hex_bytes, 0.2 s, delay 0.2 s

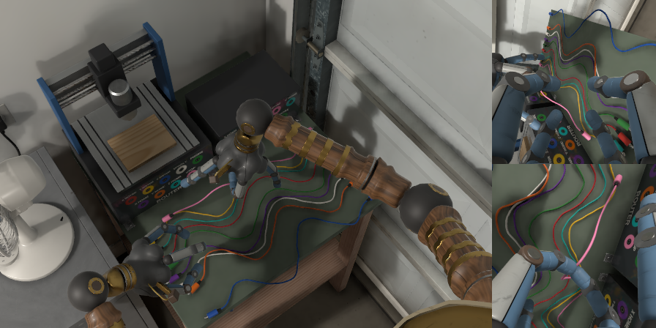R -75 1359 727, -22 97 -6, -11 4 99, 0, tips 0 -8 164, 124 0 174, 0 6 165, -119 0 175. L -175 1330 528, 65 56 52, 36 37 -85, 61, tips 0 41 179, 40 0 179, 0 -40 179, -40 0 179. Base. Camera 2301, -3 87 50, 100 3 0

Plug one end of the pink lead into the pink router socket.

7AD7F168D82B8D6869FFF8008008008008008008008008008008008008027FF804800800800AEF800800800800800800800800800800800800800800800
